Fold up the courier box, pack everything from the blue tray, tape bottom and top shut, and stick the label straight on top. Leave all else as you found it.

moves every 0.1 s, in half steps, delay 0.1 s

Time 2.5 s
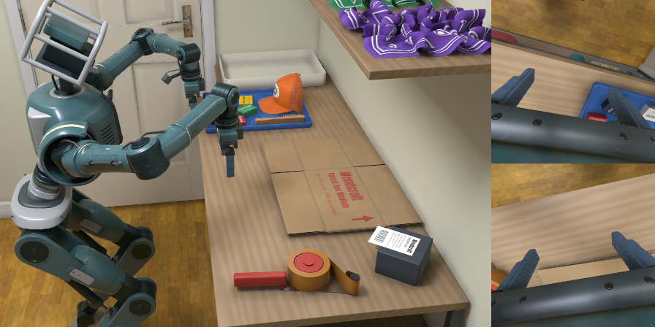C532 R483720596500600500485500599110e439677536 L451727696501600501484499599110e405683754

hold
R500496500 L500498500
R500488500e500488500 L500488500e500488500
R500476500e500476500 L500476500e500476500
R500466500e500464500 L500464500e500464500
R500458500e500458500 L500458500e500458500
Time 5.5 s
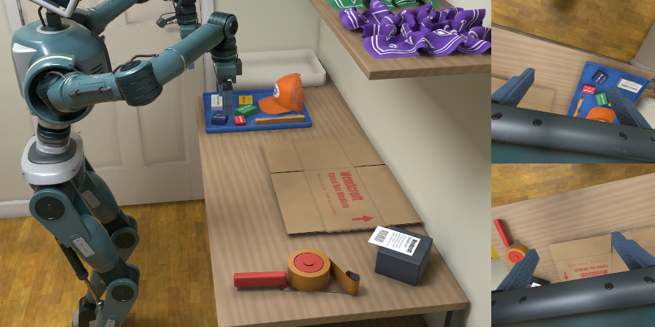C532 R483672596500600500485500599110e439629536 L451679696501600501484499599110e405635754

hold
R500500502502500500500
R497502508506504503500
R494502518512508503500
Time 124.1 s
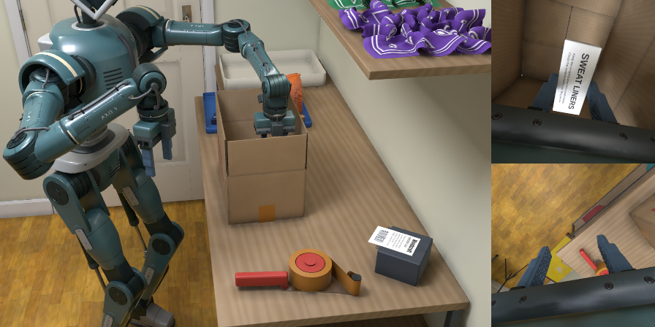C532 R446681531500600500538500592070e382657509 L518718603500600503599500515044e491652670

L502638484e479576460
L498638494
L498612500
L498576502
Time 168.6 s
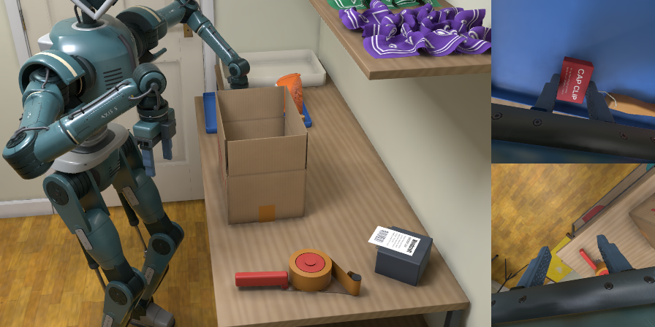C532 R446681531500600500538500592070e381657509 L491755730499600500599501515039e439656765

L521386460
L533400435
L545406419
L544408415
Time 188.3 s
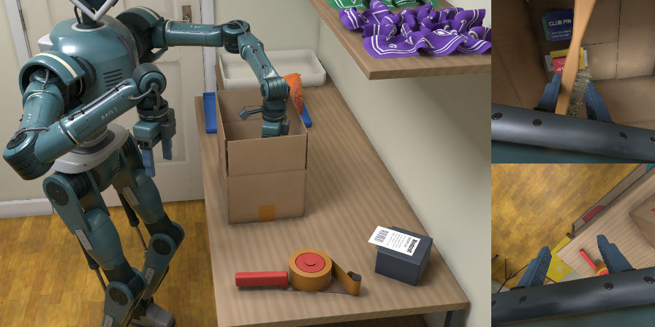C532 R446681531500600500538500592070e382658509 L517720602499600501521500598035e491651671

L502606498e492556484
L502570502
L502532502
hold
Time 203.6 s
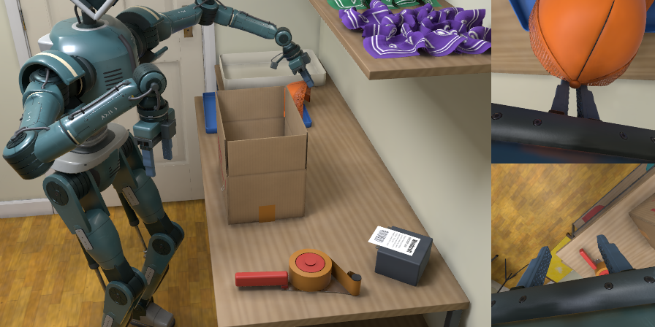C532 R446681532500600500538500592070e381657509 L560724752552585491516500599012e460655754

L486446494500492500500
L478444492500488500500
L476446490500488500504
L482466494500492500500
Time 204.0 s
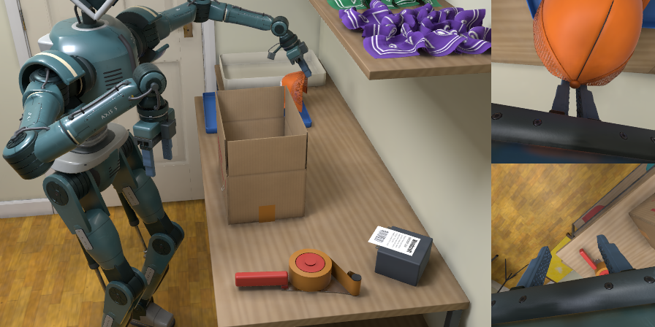C532 R446681531500600500538500592070e381657509 L556713750553585495509500600011e453654759

hold
hold
L502500500500500500504
L498496496
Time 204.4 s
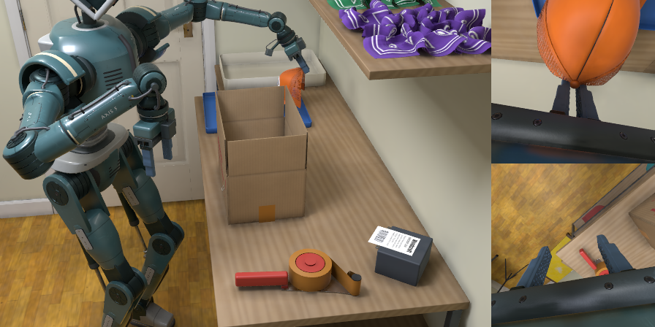C532 R446681531500600500538500592070e381657509 L555712750553585496508500600010e452654759

L484480482500494500500
L467460469500488500500
L461446463502486500500
L459446463502486500504
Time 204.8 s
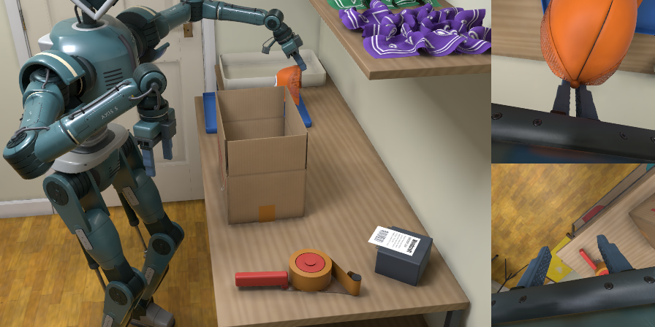C532 R446681531500600500538500592070e381657509 L551706745553585499502500600010e449655761

L461448461500486500500
L461450461500486502500
L463448459500486502500
L465446459500488500500
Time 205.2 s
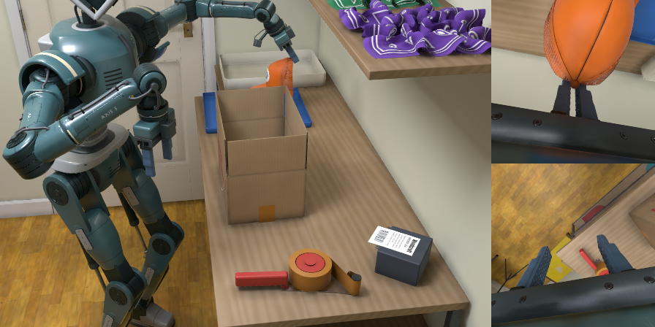C532 R446681531500600500538500592070e381657509 L542694736553585505491500600009e444655763

L467442455500492500504
L469436449
L471432443
L473430442
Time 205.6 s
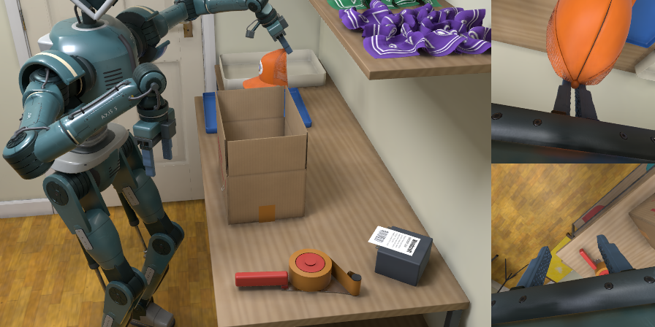C532 R446681531500600500538500592070e381657509 L535681726553585507487500599008e446654762

L477428440
L477428442
L477430440500500500504
L477430442e534466477
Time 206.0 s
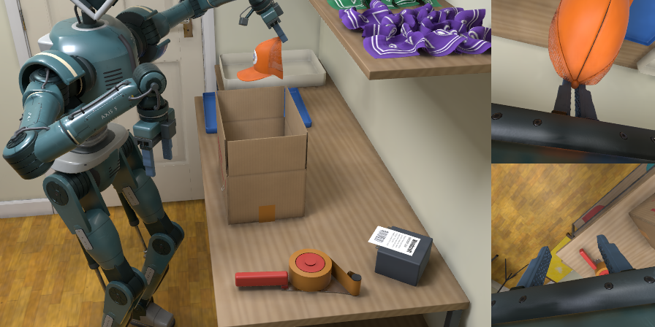C532 R446681531500600500538500592070e381657509 L530666714553585507487500599008e453650759

L477430440e536460475
L477430440e535454471
L479440436
L483448432
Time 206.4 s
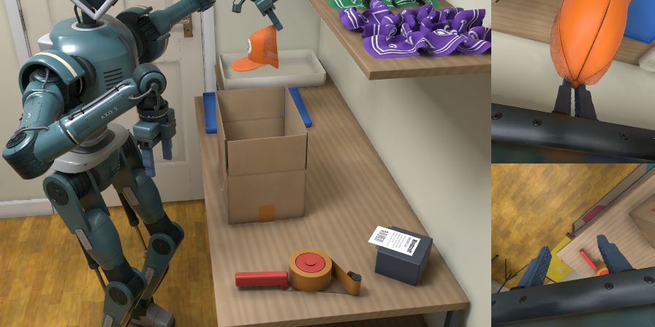C532 R446681531500600500538500592070e381657509 L525653703553585507487499599007e459643754

L489462426
L493474420498500500500
L496488412498500500504e537458449
L500496406e537458443
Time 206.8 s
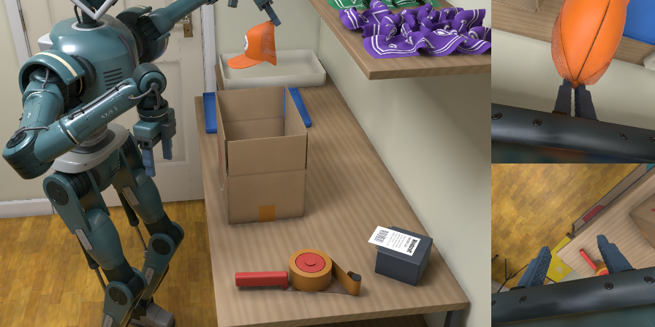C532 R446681531500600500538500592070e381657509 L523646684553585507487500599007e469632743

L502500406
L502502404
L500504404
L500502404
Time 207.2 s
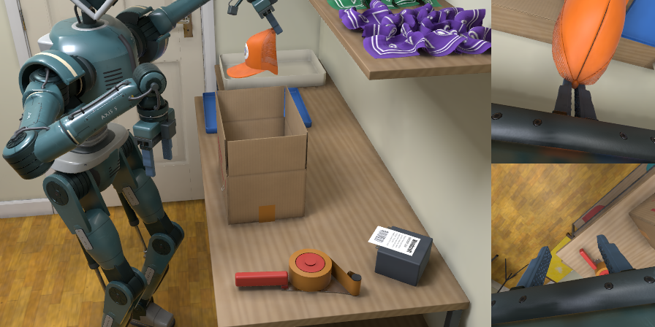C532 R446681531500600500538500592070e381657509 L523646667553585507486500599007e475627733

L500502406e527472423
L502502406e523474420
L502502404e519478420
L502504410
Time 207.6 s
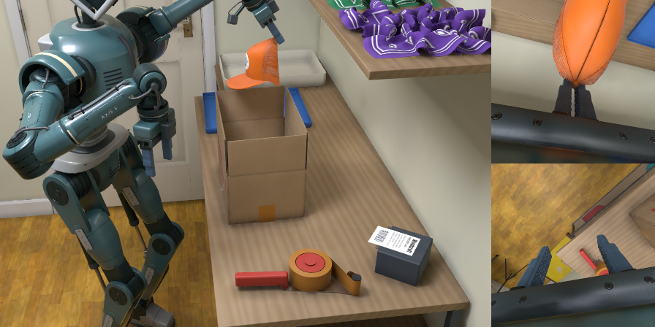C532 R446681531500600500538500592070e381657509 L524646645553585507486500599007e482620712

L501502444
L500500480
hold
hold
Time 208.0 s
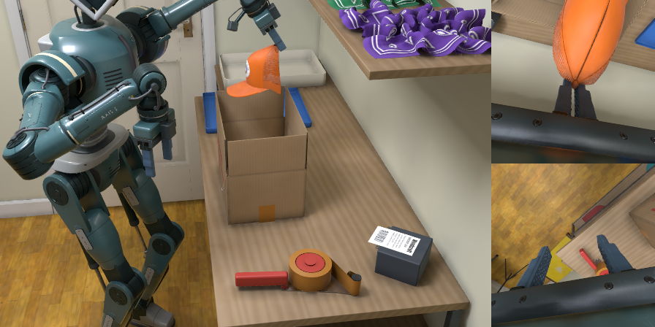C532 R446681531500600500538500592070e381657509 L524646637553585507486500599007e484619705

hold
hold
L500540500
L498580502
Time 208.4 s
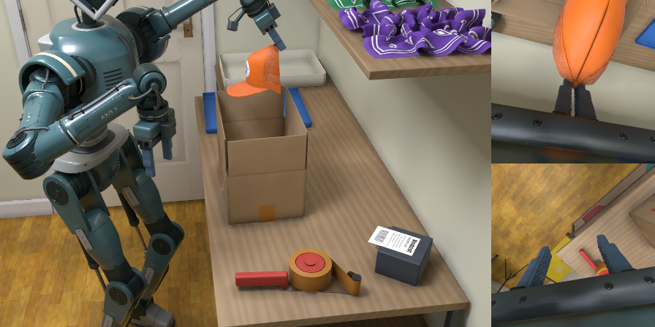C532 R446681531500600500538500592070e381657509 L524649637553584507487500599007e484620705

L500604502
L500600500e512536512
L498600500e512536508
L496600500e512538506
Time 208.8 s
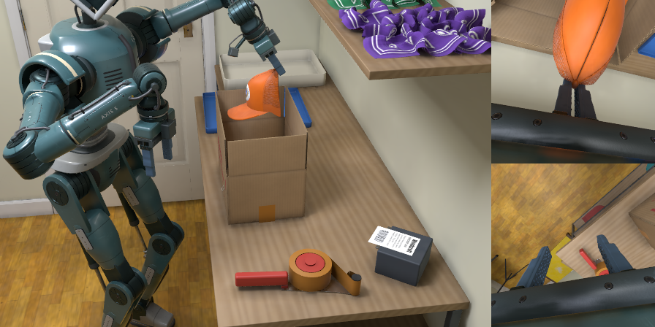C532 R446681531500600500538500592070e381657509 L524670637553584507487500599007e487628708

L498600500e512542504
L498598500e512542500
L498594500e510538502
L498590502
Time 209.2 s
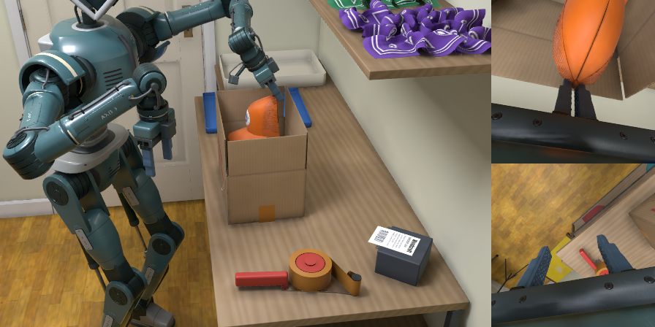C532 R446681531500600500538500592070e381657509 L524688637553585507487500599007e489635708

L498588502
L498584500
L498582500
L498580502e506536490
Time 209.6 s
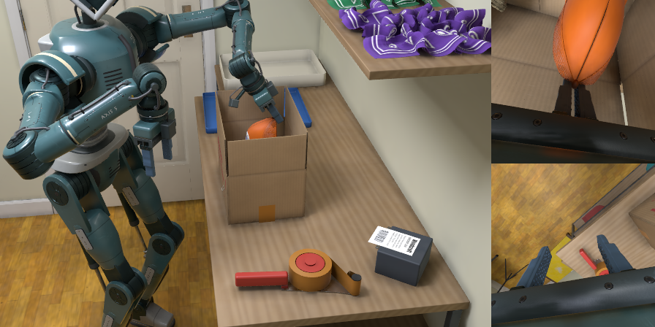C532 R446681531500600500538500592070e381657509 L524707638553584507487500599007e491644707

L498574502e504528494
L498568502
L498558500500500502500
L500544500
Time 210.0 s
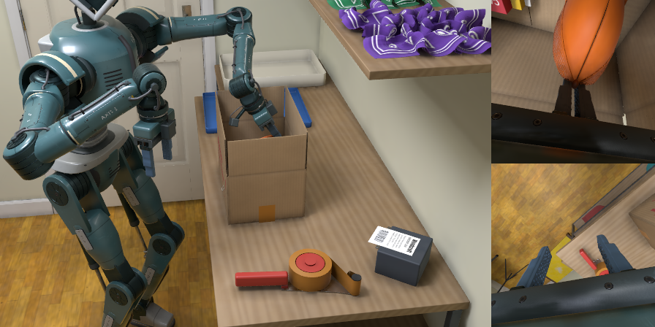C532 R446681531500600500538500592070e382658509 L524722638553584508487500599007e492651705

L500524500
L498510500
hold
hold
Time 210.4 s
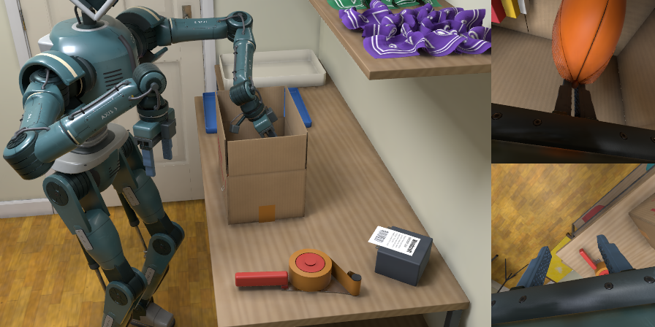C532 R446681531500600500538500592070e382657509 L524727638552585507487500599006e492654704

L500500500500500500540
L500498500500500500540
L500500500500500500540
L500500500500500500535
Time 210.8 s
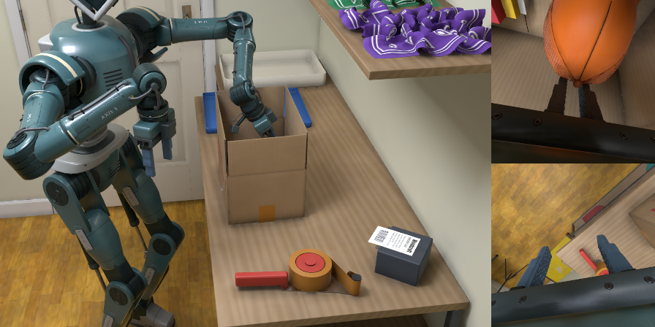C532 R446681531500600500538500592070e382658509 L524727638552585507487500599023e492654704

hold
hold
hold
hold
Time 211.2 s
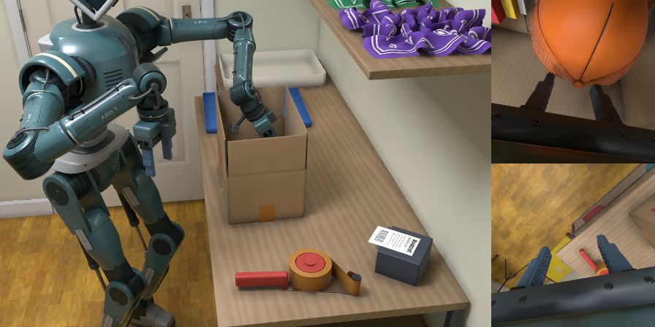C532 R446681531500600500538500592070e382658509 L524727638552585507487500599054e492654704

hold
hold
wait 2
L500492500
L498458498
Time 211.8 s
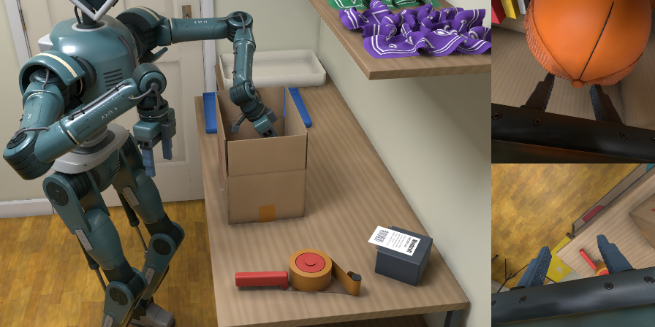C532 R446681531500600500538500592070e382658509 L524727638552585507487500599054e492654704

L496424492500502502500e498460506
L490422474500506516500e500458492
L483438452501512532500e502466474
L479458432503518544500e505484450
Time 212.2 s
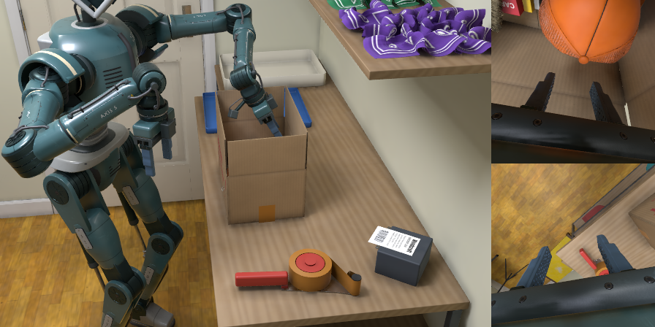C532 R446681532500600500539500592070e381657509 L521712633543590505491498600054e492646702

L477470418501522550500e505492436
L478492410501526548500
L484512408499526540500
L488528406499526532500
